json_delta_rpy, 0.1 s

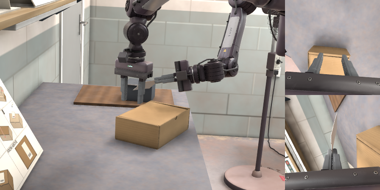R 566 -32 1024, 93 29 -25, -30 17 -94, 0. L 526 238 1022, 1 0 -100, 100 0 1, 47. Base. Camera -129 1478 1412, 43 -86 -26, -89 -46 5

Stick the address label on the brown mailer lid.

{"right": {"position": {"x": -13.4, "y": 13.9, "z": -0.7}, "rotation": {"roll": -0.1, "pitch": 0.1, "yaw": 4.1}}}
